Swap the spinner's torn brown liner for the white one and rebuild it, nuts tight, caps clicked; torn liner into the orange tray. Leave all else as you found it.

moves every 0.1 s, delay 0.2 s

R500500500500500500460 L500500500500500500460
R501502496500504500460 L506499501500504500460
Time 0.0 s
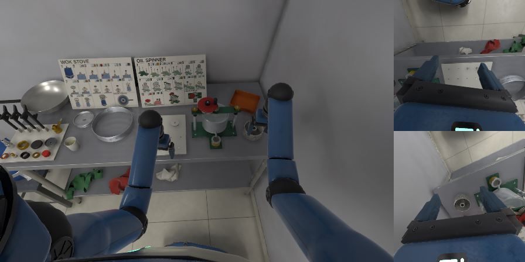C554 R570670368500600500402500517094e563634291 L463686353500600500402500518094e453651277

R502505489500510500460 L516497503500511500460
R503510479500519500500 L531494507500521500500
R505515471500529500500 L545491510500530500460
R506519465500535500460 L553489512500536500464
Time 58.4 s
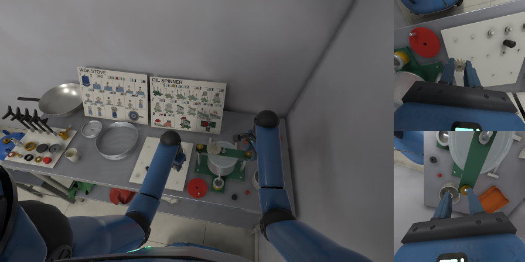C554 R560686353500600500474500597039e558645275 L475714350500600499412501548026e455652273

R500511501 L487525503501488500500
R500508499500501500500 L494520501501493500500
R500505499 L498514500
L500511500500499500500
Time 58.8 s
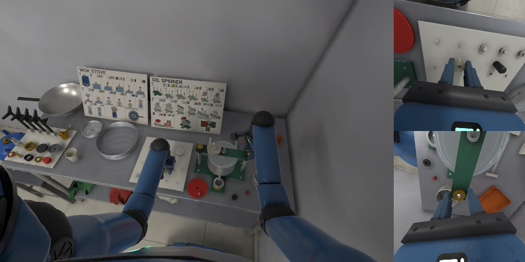C554 R560692356500600500478500598039e558644277 L464729351500600500402500521026e454651275

L500506500
hold
hold
L500501500500500500514
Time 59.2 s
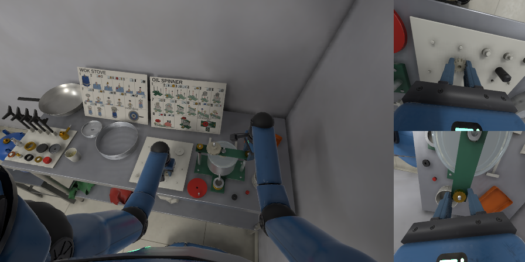C554 R560693356500600500479500598039e558644277 L464734352500600500402500518026e454651276

hold
hold
hold
hold
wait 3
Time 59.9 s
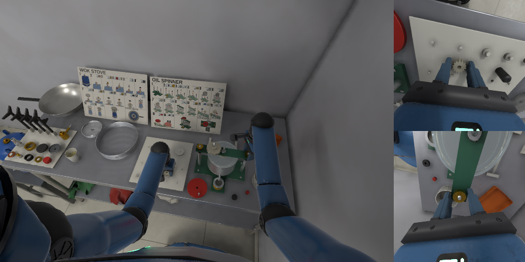C554 R560693356500600500479500598039e558644277 L464735352500600500402500518040e454651276

L500498499
L500491499
L501484500500502500500
L505479502500510500500
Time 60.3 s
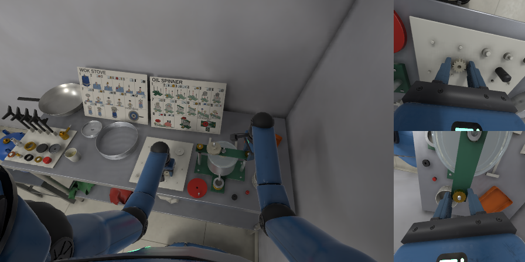C554 R560693356500600500479500598039e558644277 L464734351500600500402500518040e454651276

L510475504500520500500
L517468507500529500500
L522463509500536500500
L526461510500539500500
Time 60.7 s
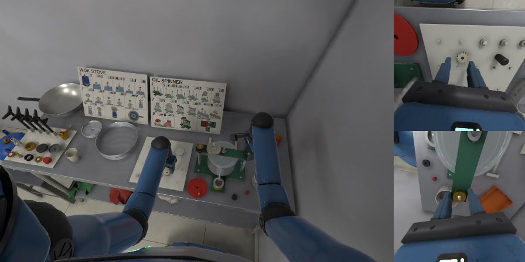C554 R560693356500600500479500598039e558644277 L467723353500600500408500539040e454651275

L527461510499540500500
L527461511499540500500
L527461511500539500500
L528462511500539500500
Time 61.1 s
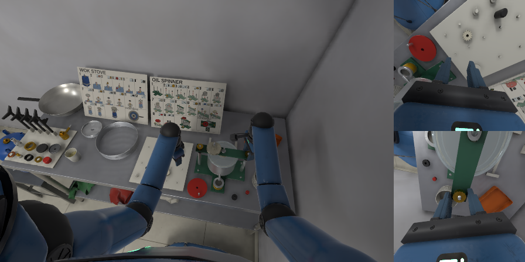C554 R560693356500600500479500598039e558644277 L478706357500600500446500584040e457650279

L530465510499539500500
L531471510500536500500
L530478509500533499500
L529489508499529499500
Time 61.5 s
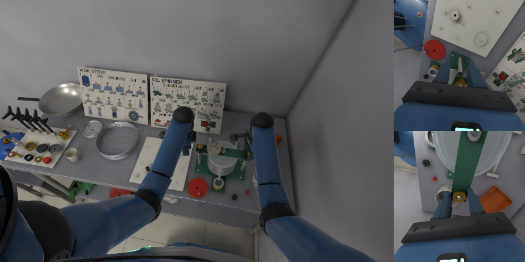C554 R560693356500600500479500598039e558644277 L492690362500600500504500600040e463647288

L527500506500525500500
L519510504500520500500
L511515502500515500500
L504515501500508499500
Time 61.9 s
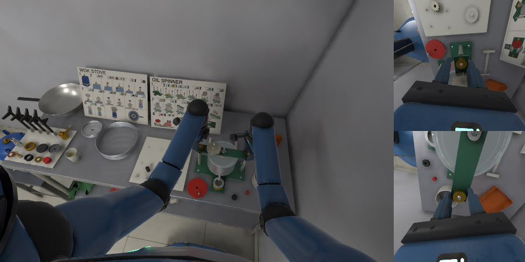C554 R560693356500600500479500598039e558644277 L504687365500600500545500589040e470642294

L501512500
hold
L500501500501500500500
L500500500
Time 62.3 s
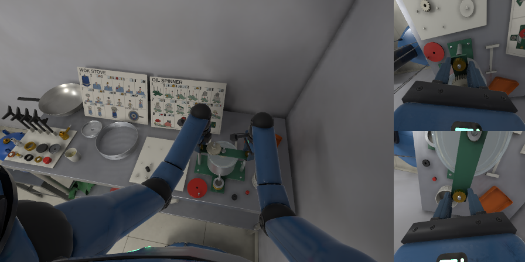C554 R560693356500600500479500598039e558644277 L506693366500600499554501584040e471642295

hold
R500499500500500500461 L500500500500500500461
hold
hold
hold
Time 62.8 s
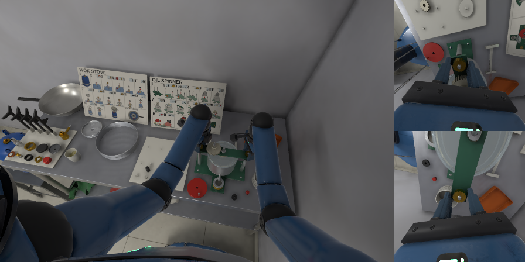C554 R560693356500600500479500598039e558644277 L506693366500600500554500584040e471642294

hold
hold
R500500500500496500500 L500499500500496500500
R500500500500477500500 L500499500500478500500
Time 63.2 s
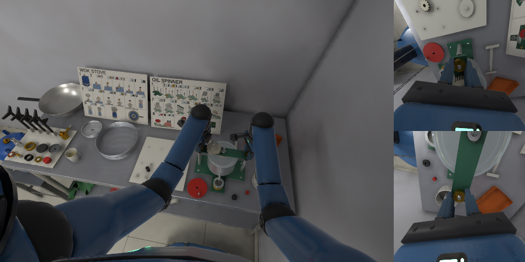C554 R560693356500600500479500598027e558644277 L506693366500600500554500584027e471642294

R500500500500457500500 L500499500500458500500
R500500500500449500500 L500499500500449500500
R500500500500447500500 L500499500500448500500
R500500500500447500500 L500499500500448500500
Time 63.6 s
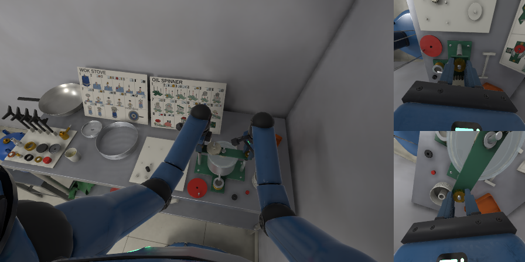C554 R560693356500600500447500585027e558644277 L506693366500600500523500597027e471642294

R500500500500447500500 L500499500500448501500
R501500500500447500500 L500499500500448501500
R501500500500448500500 L500499500500448501500
R500500500500448500500 L500499500500448501500
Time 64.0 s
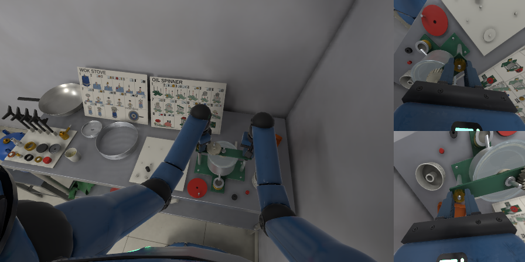C554 R560693356500600500402500519027e558644277 L506693366500600500446500584027e471642294

R500500500500447500500 L500499500500447501500
R501500500500447500500 L500499500500447501500
R501500500500447500500 L500499500500448501500
R501500500500447499500 L500499500500448501500
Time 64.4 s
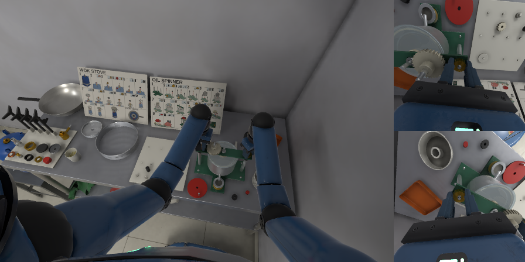C554 R560693356500600500418500442027e558644277 L506693366500600500402500519027e471642295

R501500500500447499500 L500499500500448501500
R501500500500447500500 L500499500500448501500
R501500500500447499500 L500499500500448501500
R501500500500447499500 L500499500500448501500
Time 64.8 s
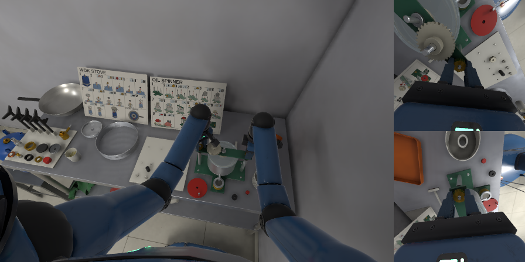C554 R560693356500600500487500401027e558644277 L506693366501600500418500442027e471642294

R501500500500448500500 L500499500500448501500
R501500500500447500500 L500499500500447501500
R501500500500451500500 L500499500499448501500
R501500500500470500500 L500499500499448501500
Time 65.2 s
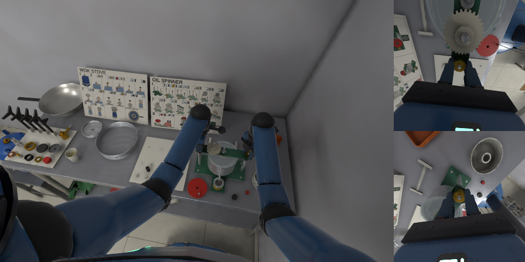C554 R560693356500600500563500422027e558644277 L506693366501600500485500401027e471642294

R501500500500490500500 L500499500500451501500
L500499500500470501500
hold
hold
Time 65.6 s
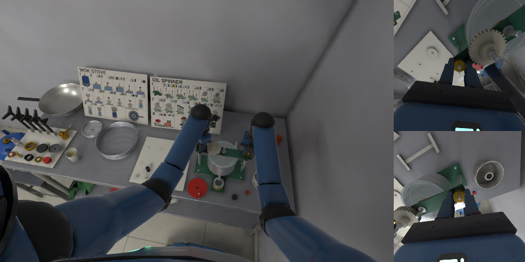C554 R560693356500600500592500460027e558644277 L506693366500600500559500419027e471642294

hold
hold
hold
L500498500
hold
hold
R500500500500500500500
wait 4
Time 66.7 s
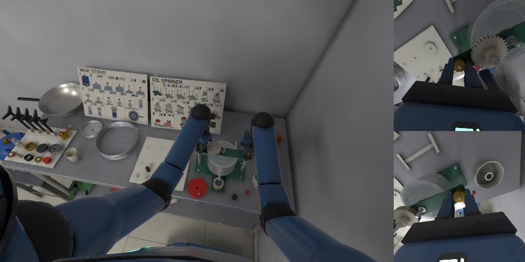C554 R560693356500600500592500460027e558644277 L506693366500600500566500425027e471642294

hold
hold
hold
R500500500500500500510 L500498500500500500510
R500500500500500500509 L500498500500500500509
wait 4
R500499499500505500500 L500500499500505500500
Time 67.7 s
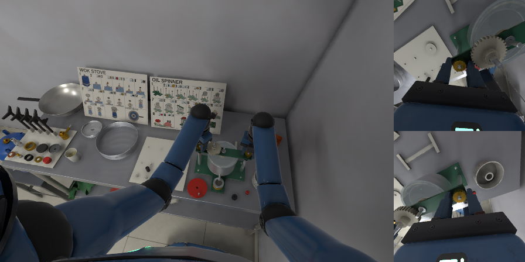C554 R560693356500600500592500460036e558644277 L506692366500600500566500425037e471642294

R500499500500526500500 L500500499500525500500
R500500500500546500500 L500501499499545500500
R500500500500553500500 L500501500499553500500
R500500500500554500500 L500500500500555500500
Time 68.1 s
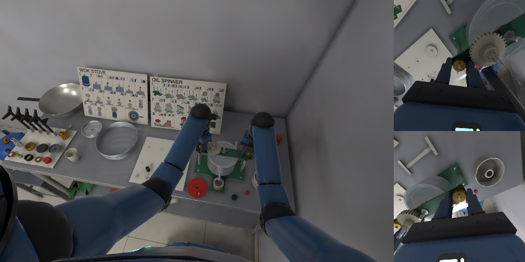C554 R560693356500600500583500444036e558644277 L506692366500600500552500415036e471642294

R500500500500555500500 L500499500500555500500
R500500499500555500500 L500499500500554500500
R500500499500554500500 L499499500500554499500
R500499500500554500500 L499500499500555499500
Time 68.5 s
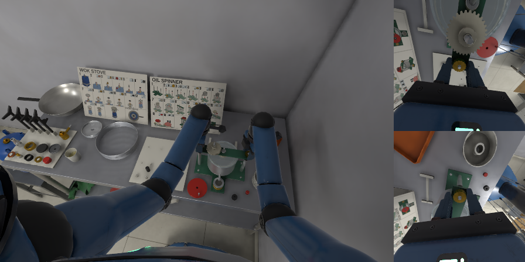C554 R560693356500600500514500401036e558644277 L506693366500600500471500404036e471642294

R500499500500555500500 L500500499500555500500
R500500500500555500500 L500500500500555500500
R500500500500555500500 L500500500500555500500
R500500500500555500500 L500500500500554500500
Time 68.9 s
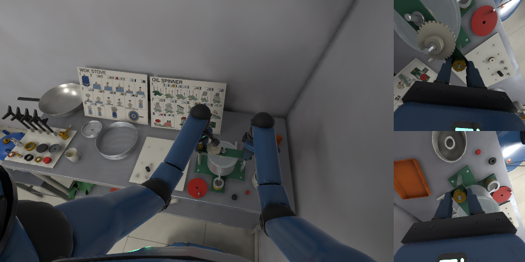C554 R560693356500600500436500423036e558644277 L506693366500600500409500458036e471642294

R500499499500554500500 L500499499500554500500
R500499499500554500500 L500499500500555500500
R500500500500555501500 L500500500500555500500
R500500500500555501500 L500500500500554500500
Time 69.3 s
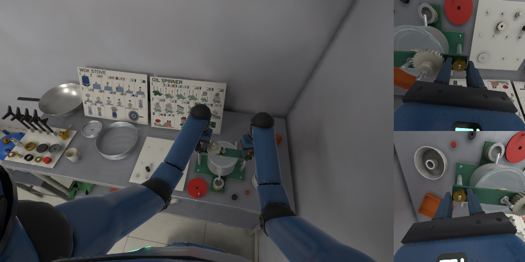C554 R560693356500600500400500497036e558644276 L505693366500600500408500539036e470642294

R500500500500555500500 L500500500500555500500
R500499500500554500500 L500499500500555500500
R500499500500554500500 L500499499500554500500
R500500500500555500500 L500500499500554500500
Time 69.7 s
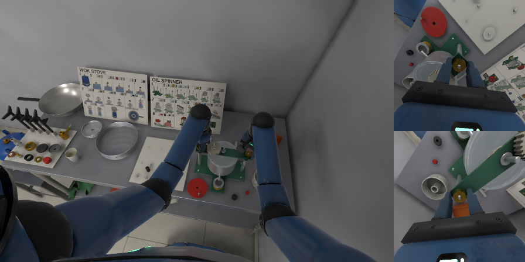C554 R560693356500600500432500573036e558644277 L506693366500600500469500595036e470642294

R499500499500555500500 L500500500500555500500
R499499499500555500500 L500499500500555500500
R500500500500554500500 L500499500500554500500
R500500500500554500500 L500500500500555500500
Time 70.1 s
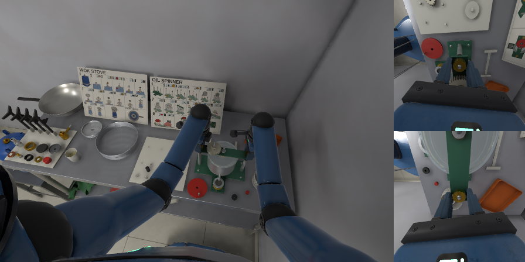C554 R560693356500600500510500600036e558644277 L506693366500600500551500586036e471642294

R500499500501555500500 L500500500500555500500
R500499500501550500500 L500500500500549500500
R500500499500529500500 L500499499500529500500
hold
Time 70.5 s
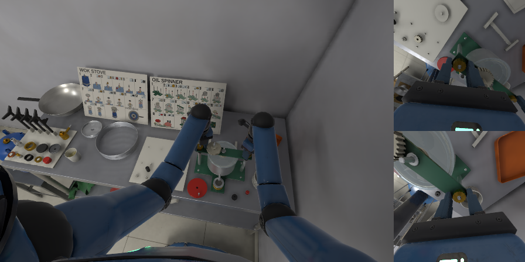C554 R560693356500600500581500559036e558644277 L506693366500600500598500519036e471642294

L500500500
R500500500500500500500
hold
R500499500500500500464 L500499500500500500464
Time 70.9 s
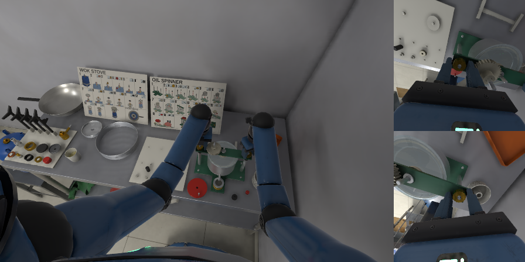C554 R560693356500600500593500536036e558644277 L506693366500600500600500494036e471642294

hold
hold
R500500500
hold
hold
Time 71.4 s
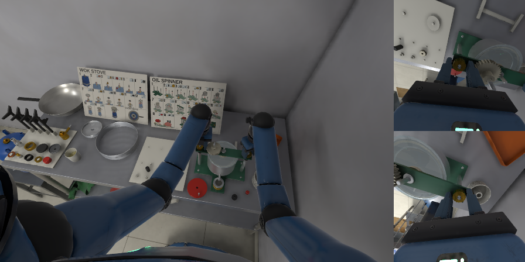C554 R560693356500600500593500536028e558644277 L506692366500600500600500494032e471642294

R500500500500494500500 L500500500500495500500
R500500500500474500500 L500500500500474500500
R500500500500455500500 L500500500500454500500
R500500500500447500500 L500500500500447500500
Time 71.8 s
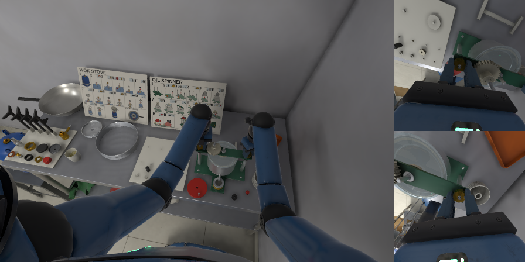C554 R560693356500600500589500545027e558644277 L506692366500600500600500503027e471642295

R500500500500445500500 L500500500500446500500
R500500500500445500500 L500500500500445500500
R500500500500446500500 L500500500501445501500
R500500500500445500500 L500500500500445501500
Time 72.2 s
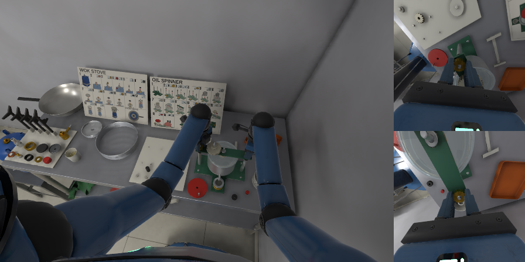C554 R560693356500600500529500596027e558644277 L506692366500600500567500575027e471642295

R500500500500445500500 L500500500500446500500
R500500500500445500500 L500500500500446500500
R500500500500445500500 L500500500500445500500
R500500500500446500500 L500500500500445501500
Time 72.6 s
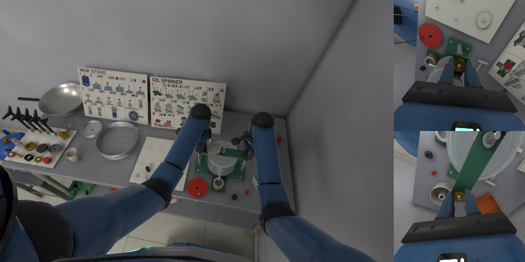C554 R560693356500600500448500585027e558644277 L506692366500600500489500599027e471642295

R500500500500446500500 L500500500500446501500
R500500500500445500500 L500500500500445501500
R500500500500445500500 L500500500500445501500
R500500500500445500500 L500499500500445501500
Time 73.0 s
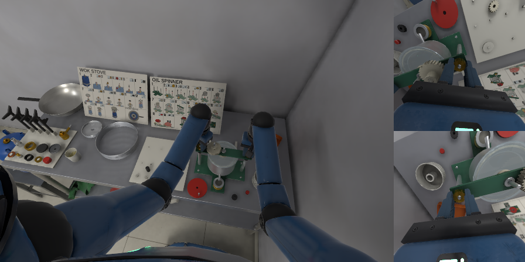C554 R560693356500600500402500517027e558644277 L506692366500600500418500557027e471642295

R500500500500445500500 L500499500500445501500
R500500500500446500500 L500499500500446501500
R500500500500446500500 L500499500500446501500
R500500500500445500500 L500499500500445501500
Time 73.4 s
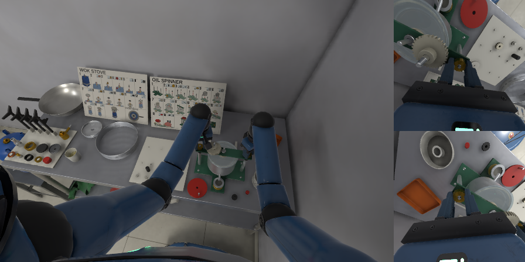C554 R560692356500600500422500438027e558644277 L506692366501600500403500476027e471642295

R500500500500445500500 L500499500500445501500
R500500500500445500500 L500499500500445501500
R500500500500445500500 L500499500500445501500
R500500500500445500500 L500499500500445501500
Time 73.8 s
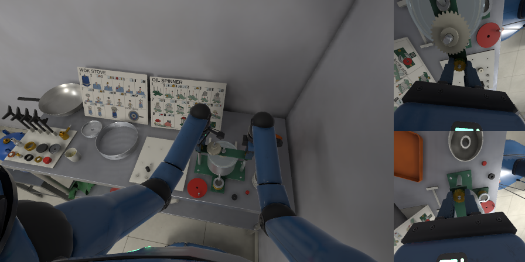C554 R560692356500600500495500400027e558644277 L506692366501600500453500412027e471642294

R500499500500446500500 L500499500500446501500
R500499500500445500500 L500499500500446501500
R500499500500450500500 L500499500500450501500
R500500500500471500500 L500499500500471500500
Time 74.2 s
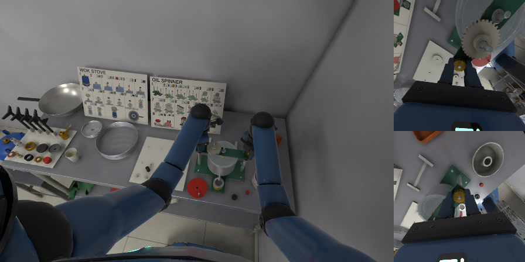C554 R560692356500600500571500430027e558644277 L506692366500600500535500406027e471642294

L500500500500491500500
hold
hold
hold
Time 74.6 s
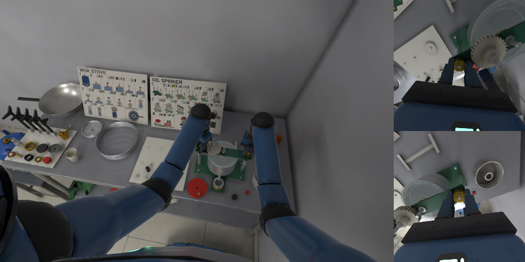C554 R560692356500600500591500460027e558644277 L506692366500600500566500425027e471642295

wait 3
R501501500500500500510 L500500500500500500510
R501501500500500500509 L500500500500500500509
hold
hold
R500500500500505500500 L500500500500505500500
R500499500500526500500 L500500499500526500500
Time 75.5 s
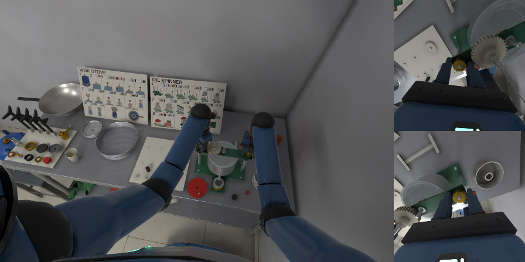C554 R560693356500600500592500460037e558644277 L506692366500600500566500425037e471642295

R499499500500546500500 L500500499500546500500
R499500499500553500500 L500500499500553500500
R500500499500554500500 L500500500500554500500
R500500500500554500500 L500500500500555500500
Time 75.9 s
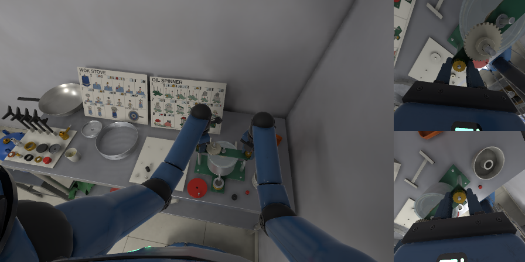C554 R560693356500600500562500422036e558644277 L506692366500600500524500403036e471642294

R500500500500555500500 L500500500499555500500
R500500500500555500500 L500500500499554500500
R500499500500554500500 L500499500500554499500
R500499500500554500500 L500499500500555499500
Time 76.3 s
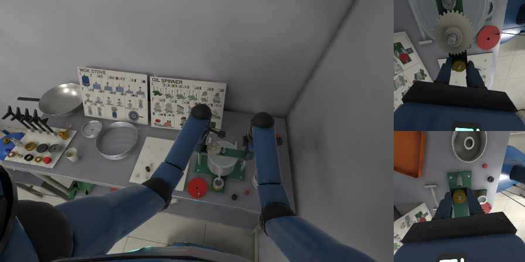C554 R560693356500600500483500402036e558644277 L506693366500600500443500418036e471642294

R500499500500555500500 L499500500500555500500
R500500499500555500500 L500500500500555500500
R500500499500555500500 L500500499500555500500
R500500500500555500500 L500499499500554500500
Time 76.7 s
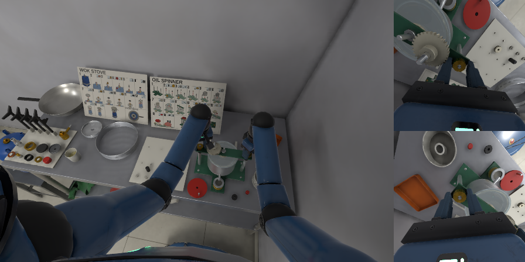C554 R560693356500600500415500447036e558644277 L506693366500600500401500488036e471642294

R500500500500554500500 L500499500500554500500
R500500500500554500500 L500500500500555500500
R500499500500555500500 L500500500500555500500
R500499500501555500500 L500500500500555500500
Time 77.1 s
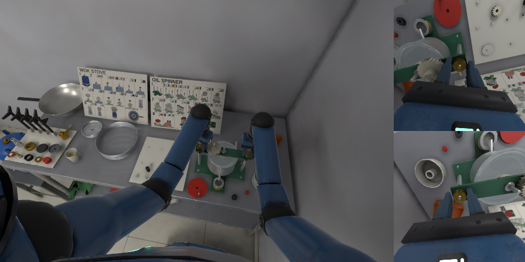C554 R560693356500600500404500528036e558644277 L506692366500600500425500566036e471642294

R500500500501554500500 L500500500500554500500
R500500499500554500500 L500500499500554500500
R500499499500555500500 L500499499500555500500
R500500500500555500500 L500499500500555500500
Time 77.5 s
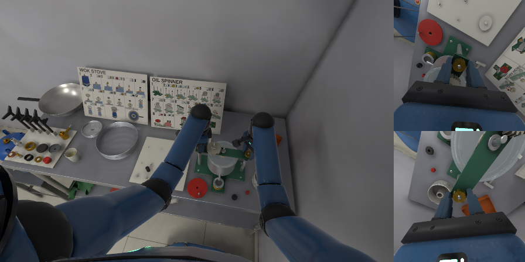C554 R560693356500600500458500591036e558644277 L506693366500600500500500600036e471642294

R499500500500554500500 L500500500500554500500
R500499500501554500500 L500500500500554500500
R500499500501555500500 L500500500500555500500
R500500499500555500500 L500499500500555500500
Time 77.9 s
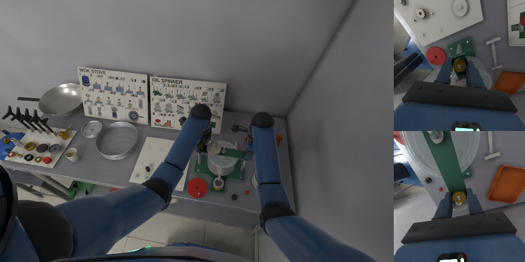C554 R560693356500600500540500592036e558644277 L506693366500600500575500567036e471642294

R500500500500549500500 L500499500500549500500
R500500500500529500500 L500500500500529500500
hold
R500500500500501500500 L500499500500501500500
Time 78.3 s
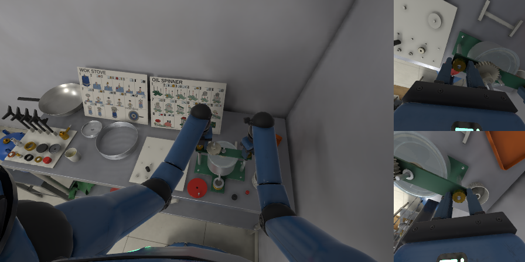C554 R560693356500600500592500539036e558644277 L506692366500600500600500497036e471642294

hold
R500499500500500500464 L500500499500500500464
L500500499
hold
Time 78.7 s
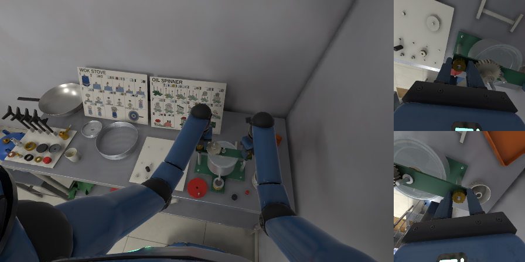C554 R560693356500600500593500536036e558644277 L506692366500600500600500494036e471642294

hold
hold
hold
R501500500501495500500 L500500500500494500500
